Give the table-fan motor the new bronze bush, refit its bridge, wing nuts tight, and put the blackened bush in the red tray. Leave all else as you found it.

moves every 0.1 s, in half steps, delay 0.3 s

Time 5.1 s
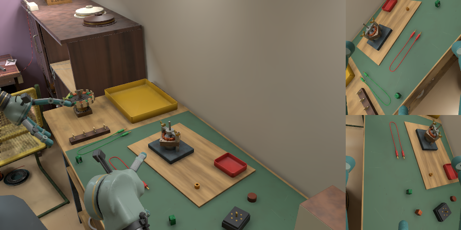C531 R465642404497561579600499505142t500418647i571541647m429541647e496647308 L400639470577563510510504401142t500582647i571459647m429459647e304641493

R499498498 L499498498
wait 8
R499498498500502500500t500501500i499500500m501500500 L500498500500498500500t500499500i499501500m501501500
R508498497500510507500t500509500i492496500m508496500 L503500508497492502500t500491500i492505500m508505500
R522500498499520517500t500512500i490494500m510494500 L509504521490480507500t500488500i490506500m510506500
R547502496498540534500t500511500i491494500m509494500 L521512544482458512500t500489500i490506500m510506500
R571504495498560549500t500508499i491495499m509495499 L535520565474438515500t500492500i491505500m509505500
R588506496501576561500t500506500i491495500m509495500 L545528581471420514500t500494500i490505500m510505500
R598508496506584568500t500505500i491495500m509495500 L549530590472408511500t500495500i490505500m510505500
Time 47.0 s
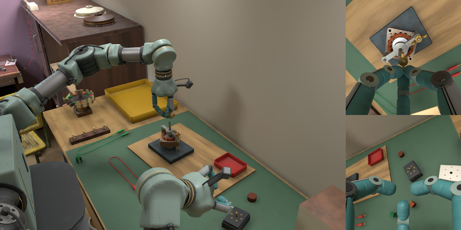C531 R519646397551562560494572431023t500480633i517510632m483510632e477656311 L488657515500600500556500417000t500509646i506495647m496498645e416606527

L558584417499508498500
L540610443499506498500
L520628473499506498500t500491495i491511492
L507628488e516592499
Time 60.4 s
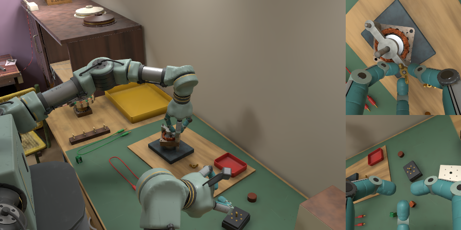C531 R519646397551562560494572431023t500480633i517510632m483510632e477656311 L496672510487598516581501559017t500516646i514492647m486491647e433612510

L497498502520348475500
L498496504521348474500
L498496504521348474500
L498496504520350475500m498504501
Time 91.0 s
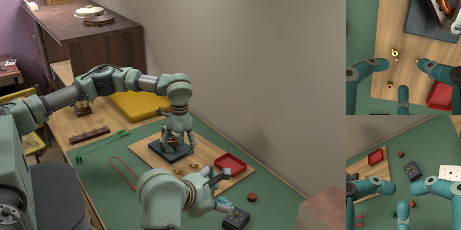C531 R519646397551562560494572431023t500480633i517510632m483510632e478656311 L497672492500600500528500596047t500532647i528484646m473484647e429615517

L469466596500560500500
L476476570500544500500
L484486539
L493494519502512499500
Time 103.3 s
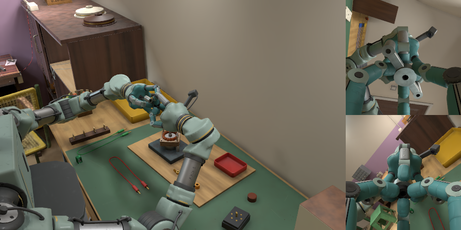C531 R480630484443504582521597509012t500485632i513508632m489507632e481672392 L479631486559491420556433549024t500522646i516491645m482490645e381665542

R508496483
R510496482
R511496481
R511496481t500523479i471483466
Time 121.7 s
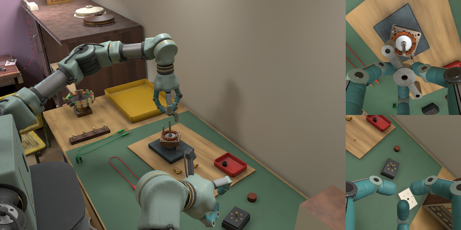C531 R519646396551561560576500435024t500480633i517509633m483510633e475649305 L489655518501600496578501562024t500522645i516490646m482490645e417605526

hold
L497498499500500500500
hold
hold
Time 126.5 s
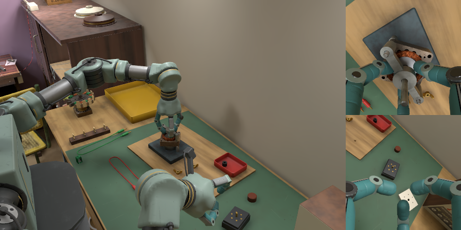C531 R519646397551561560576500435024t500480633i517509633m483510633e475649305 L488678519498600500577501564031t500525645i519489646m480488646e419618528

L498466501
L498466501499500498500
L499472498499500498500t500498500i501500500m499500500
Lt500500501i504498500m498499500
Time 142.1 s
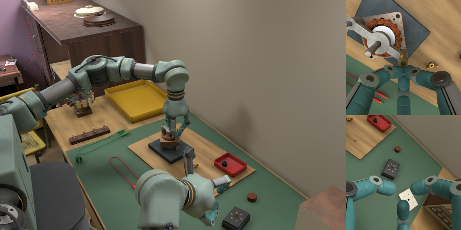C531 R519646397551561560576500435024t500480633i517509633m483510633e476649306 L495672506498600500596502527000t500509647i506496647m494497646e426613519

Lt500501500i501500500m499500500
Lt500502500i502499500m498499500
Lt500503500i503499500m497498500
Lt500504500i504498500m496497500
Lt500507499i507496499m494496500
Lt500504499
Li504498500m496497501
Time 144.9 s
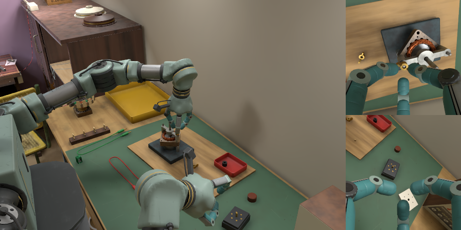C531 R519646397551561560576500435024t500480633i517509633m483510633e476649306 L497667509489598514411484543017t500517646i514491646m486492647e433615512

L493514504488596515500
L495504503482628521500
L496500500482642524500i500502500
L496498500482646524500
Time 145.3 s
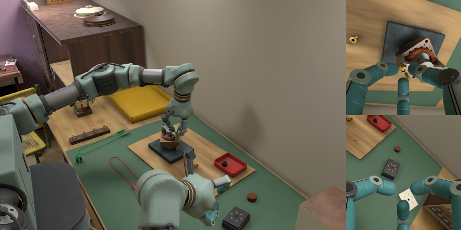C531 R519646397551561560576500435024t500480633i517509633m483510633e476649306 L496672510487598516404484523017t500517646i514491646m486492647e434617512

L497498502482648524500i501504501
L495498503482648524500i501504500
L495498503480648525500i501505500
L497498502480648525500
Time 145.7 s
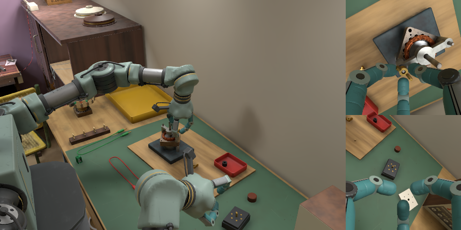C531 R519646397551561560576500435024t500480633i517509633m483510633e476649306 L496672510487598516452480585017t500517646i514489647m486492647e433615511

L497498502482648524500i501506499
L497496502482648524500
L497496502482648524500
L496496500482648524500i500505499e508496490
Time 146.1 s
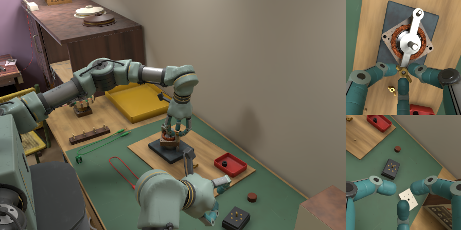C531 R519646397551561560576500435024t500480633i517509633m483510633e476649306 L496672510487598516523487596018t500517646i514490647m486492647e433613511

L498498501482648524500
L497498499480648525500i500505498
L498498501480648525500
L497496499480648525500
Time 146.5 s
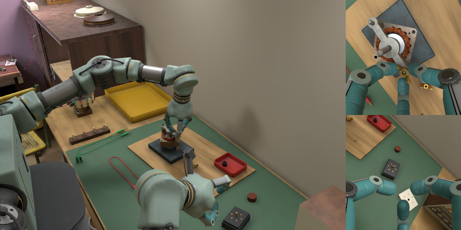C531 R519646397551561560576500435024t500480633i517509633m483510633e476650306 L496672510487598516592505539017t500517646i515491647m486492647e433610510

L497496499482648524500i499505499
L497496499482648524500
L497498499482648524500
L499498498480648525500i500504499
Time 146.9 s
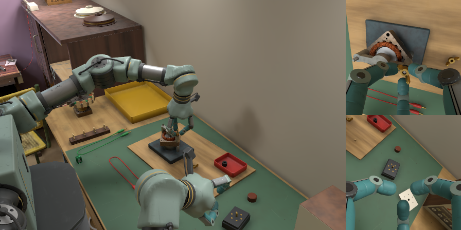C531 R519646397551561560576500435024t500480633i517509633m483510633e476650306 L496672510487598516589519458017t500517646i515492646m486492647e433608509

L496500498480648525500
L496500498480648525500i500503499
L496498498480646525500
L498494497484630522500
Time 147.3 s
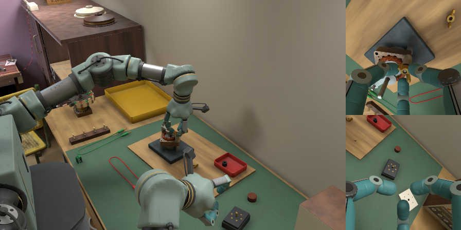C531 R519646397551561560576500435024t500480633i517509633m483510633e476650306 L496672511487598517526519405017t500517646i514493646m486492647e433607508

L498486497486606519500
L498476494492558510500i500502500
L498468494497516502500
L498472494501494497500
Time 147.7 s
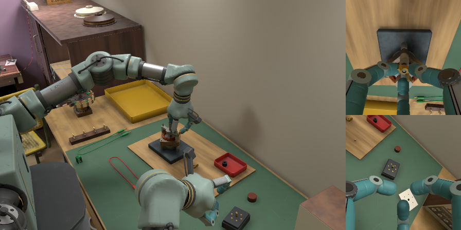C531 R519646397551561560576500435024t500480633i517509633m483510633e476650306 L496672510488598517449508414017t500517646i514493646m486492647e433605507

L496484498502490499500
Li500499500
L497498502500498500500i500498500
hold
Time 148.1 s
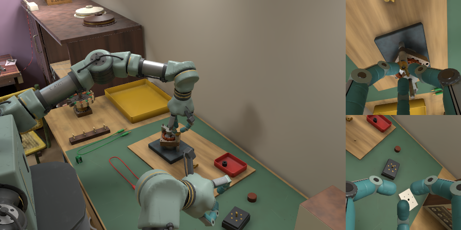C531 R519646397551561560576500435024t500480633i517509633m483510633e476650306 L497668509488598516437505423017t500517646i515494646m486492647e433604506

Li500498500
L496496500502482496500
L496496500506448491500
L496498500512410485500
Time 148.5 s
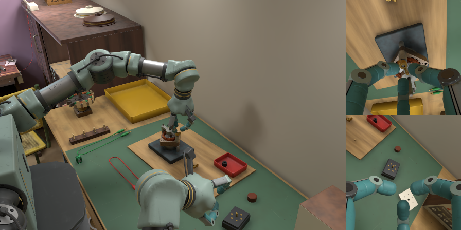C531 R519646397551561560576500435024t500480633i517509633m483510633e476650306 L497668509487598516438505421017t500517646i514493646m486492647e434603505

L496498500516378480500
L497498502518360476500e504516502
L497498502519352474500
L496498500519348474500
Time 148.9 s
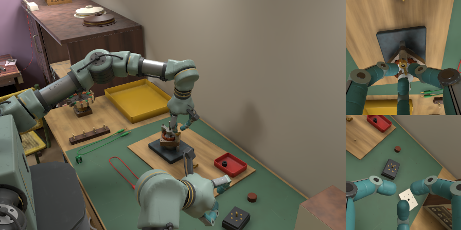C531 R519646397551561560576500435024t500480633i517509633m483510633e476650306 L497667509487598516458509410017t500517646i514492646m486492647e434604506

L496500500520348475500
L497498499520346475500
L497498499520346475500
L497498499520346473500
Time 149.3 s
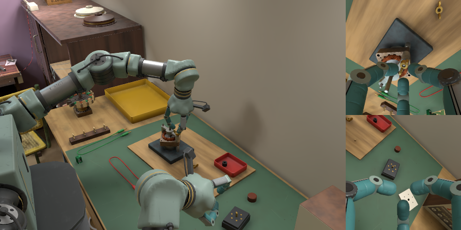C531 R519646397551561560576500435024t500480633i517509633m483510633e476649306 L497668509488598516547520414017t500517646i514492646m486492647e433605507

L496498500520348473500
L494498502520348475500
L496498500520346475500
L496498500520346475500e507524500
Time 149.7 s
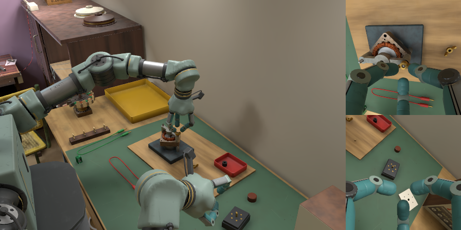C531 R519646397551561560576500435024t500480633i517509633m483510633e476649306 L497668509487598516595517472017t500517646i514492646m486492647e434606507

L497498499519346474500
L496498500520346473500
L497498502519346474500
L496498500520348475500
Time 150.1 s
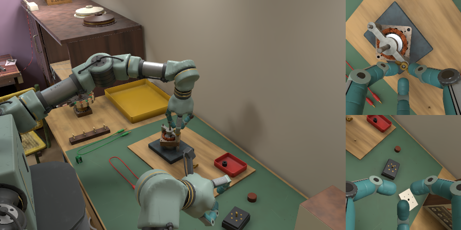C531 R519646397551561560576500435024t500480633i517509633m483510633e476649306 L497668509487598516583502555017t500517646i514492646m486492647e434608508

L496498500520348475500
L496498500520348475500
L496498500520346475500
L496498500519346474500
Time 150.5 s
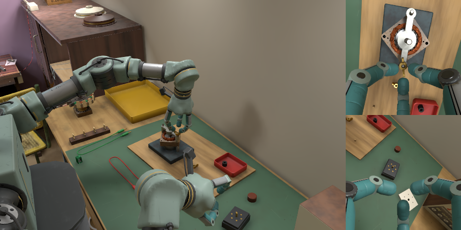C531 R519646397551561560576500435024t500480633i517509633m483510633e476649306 L497668509488598516512485598017t500517646i514492646m486492647e434611509

L496498500520346473500
L497504502518362476500
L495518503514392481500
L493524504506448491500
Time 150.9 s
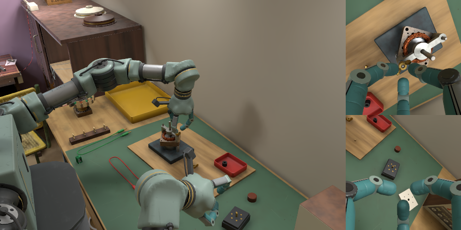C531 R519646397551561560576500435024t500480633i517509633m483510633e476649306 L497668509487598516432479570017t500517646i514492646m486492647e434613510

L492524505498516504500
L493516504490578514500
L495508503484620520500
L497502502481640522500
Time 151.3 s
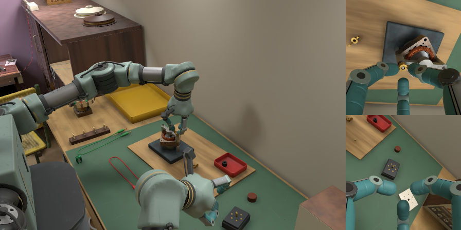C531 R519646397551561560576500435024t500480633i517509633m483510633e476649306 L497670510487598516402485513017t500517646i514492646m486492647e434616511

L498500504480650525500
L498500504480652525500t500499501
L499500503480654525500
L498498501480654525500
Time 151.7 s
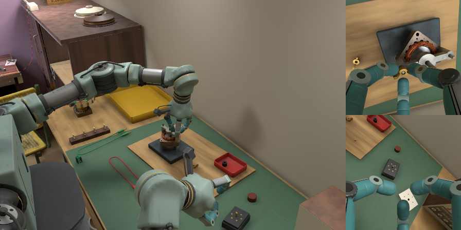C531 R518646397551561560576500435024t500480633i517509633m483510633e476649306 L496672510487598516431479569017t500517646i514492646m486492647e433615511

L497498499480654525500
L497498499480654525500
L497498499480654525500t500499499
L496500498480654525500e506500494
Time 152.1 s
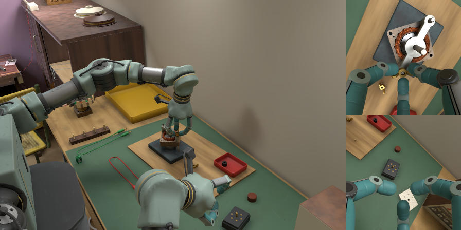C531 R519646397551561560576500435024t500480633i517509633m483510633e476649306 L496672510487598516500483599017t500517647i514492646m486492647e433613511

L496498498480654525500
L496498498481652526500
L497498499481652526500
L497498499481654526500
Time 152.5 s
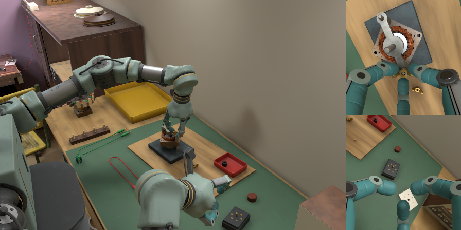C531 R519646397551561560576500435024t500480633i517509633m483510633e476649306 L496672510488598517576499565017t500517647i514492646m486492647e433610510

L497498499479654526500
L494500499479654526500
L496498500479652526500
L494498502480654525500
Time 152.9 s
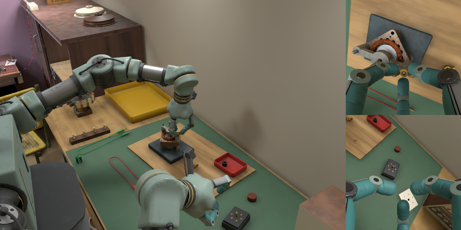C531 R519646397551561560576500435024t500480633i517509633m483510633e476649306 L496672510488598517598515484017t500516647i514492646m486492647e433609509

L494498502480654525500
L494498502480654525500
L494498502481652526500
L496496500482644524500
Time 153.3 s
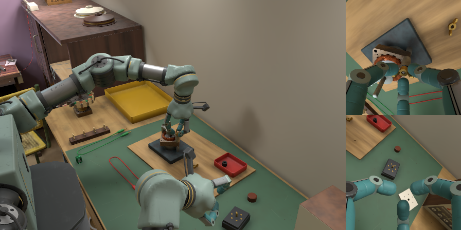C531 R519646397551561560576500435024t500480633i517509633m483510633e476649306 L496672510487598516548520415017t500516647i514492646m486492647e433608508

L497490499484630522500t500499499
L499480498488592515500
L499470498494542506500
L499468498500504500500
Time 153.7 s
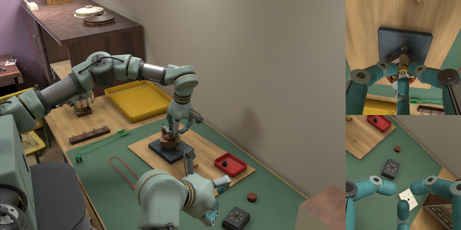C531 R519646397551561560576500435024t500480633i517509633m483510633e476649306 L496673510487598516465511407017t500517647i514492646m486492647e433606508

hold
Lt500500501
hold
hold
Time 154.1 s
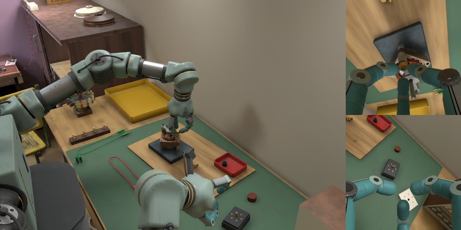C531 R519646397551561560576500435024t500480633i517509633m483510633e476649306 L497669510487598516433504426017t500516646i514492646m486492647e433604506

hold
L497496499503464493500
L497498499509428487500
L496498500514390481500
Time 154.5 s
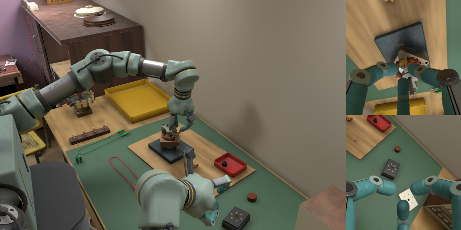C531 R519646397551561560576500435024t500480633i517509633m483510633e476649306 L497668510487598517435504424017t500516647i514492646m486492647e434603505

L496498500516370478500
L496498500518356476500
L496498500520352475500e506518501
L496498500520348475500
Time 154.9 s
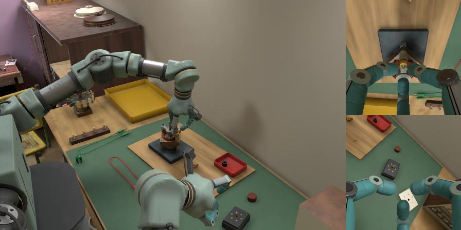C531 R519646397551561560576500435024t500480633i517509633m483510633e476649306 L497668509487598516471512405017t500516647i514492646m486492647e434604506

L497498502520348475500
L497498502519348474500
L496498500520348473500
L496498500521348474500
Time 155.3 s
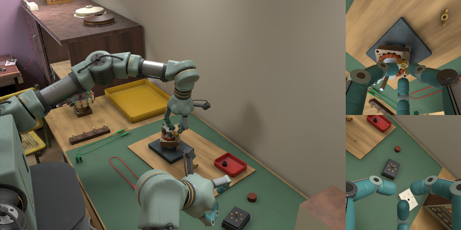C531 R519646397551561560576500435024t500480633i517509633m483510633e476649306 L497668509487598516561521423017t500516647i514492646m486492647e434606507

L497498499520348475500
L497498499520348475500
L497498499519348474500
L496498500520348475500
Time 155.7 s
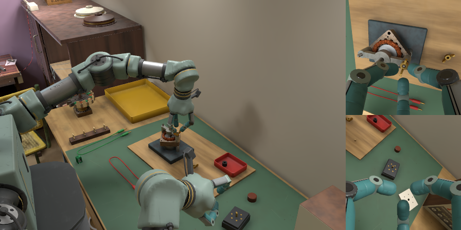C531 R519646397551561560576500435024t500480633i517509633m483510633e476649306 L497668510487598517598515488017t500516647i514492646m486492647e433606508

L496496500519348474500
L496496500520348475500
L496496500520350475500
L496498500520348475500e507524500
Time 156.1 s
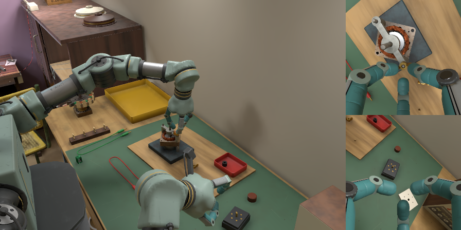C531 R519646397551561560576500435024t500480633i517509633m483510633e476649306 L497668509487598516574499567017t500516647i514492646m486492647e434608508

L496498500520348475500
L497498502519348474500
L497498502519348474500
L496498500520348475500
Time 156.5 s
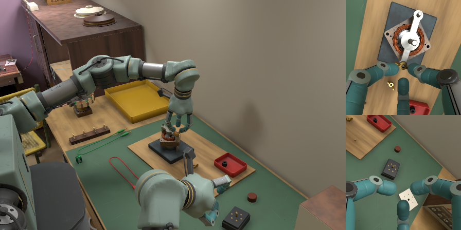C531 R519646397551561560576500435024t500480633i517509633m483510633e476649306 L497668509487598516487482597017t500516647i514492646m486492647e434611509

L496498500520350475500
L496502500520354475500
L496508500516366478500
L493520504510414486500
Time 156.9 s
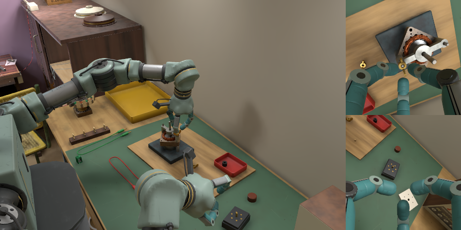C531 R519646397551561560576500435024t500480633i517509633m483510633e476649306 L497668509487598516422480560017t500516647i514492646m486492647e434613510

L492526505502474496500
L492524505495546508500
L495514503488600515500
L497506499482632521500t500501500
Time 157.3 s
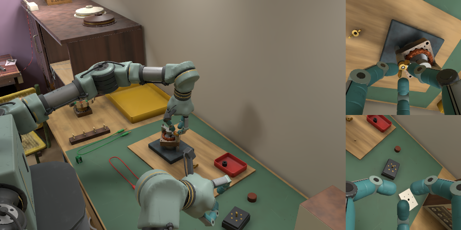C531 R519646397551561560576500435024t500480633i517509633m483510633e476649306 L496670510487598516401487497017t500516647i514492646m486492647e434617511

L497500499480646525500
L497498499480650525500m502497499
L497498499480652525500
L497498499480652525500m503496499
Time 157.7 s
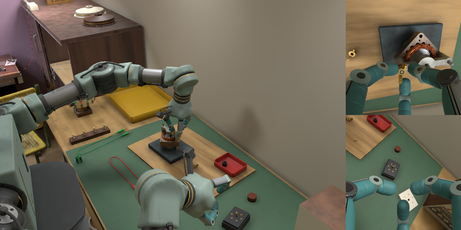C531 R519646397551561560576500435024t500480633i517509633m483510633e476649306 L496672510487598516414481548017t500516647i514492646m484494647e433616512

L496498498480652525500
L494498499480652525500m503496500
L494498499480652525500m503496500
L496498500480652525500
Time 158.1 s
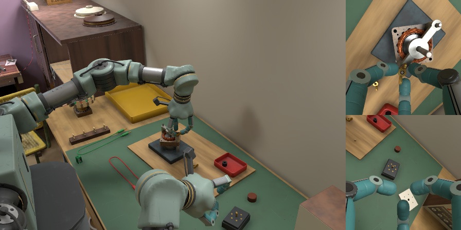C531 R519646397551561560576500435024t500480633i517509633m483510633e475649306 L496672510487598516483482597018t500517647i514492646m485493646e433613511

L494498499481652526500m503496500
L496498500481652526500
L496498500480652525500m503496501
L496498500480652525500
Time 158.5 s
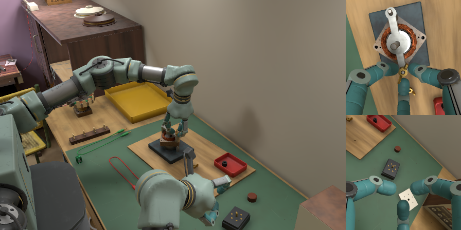C531 R519646397551561560576500435024t500480633i517509633m483510633e475649306 L496672510487598516572498570017t500517647i514492646m486492646e433610510

L494496502480652525500
L494496502480652525500
L495496503480652525500m502497499
L495496503480652525500e506504494
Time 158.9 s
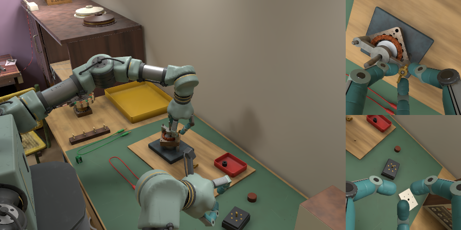C531 R519646397551561560576500435024t500480633i517509633m483510633e475649306 L496673510487598516599513502018t500517647i514492646m486491647e433609509

L496498505480652525500m503498499
L496498505480652525500m503498499
L496498505480650525500
L498496504482652524500m504499499
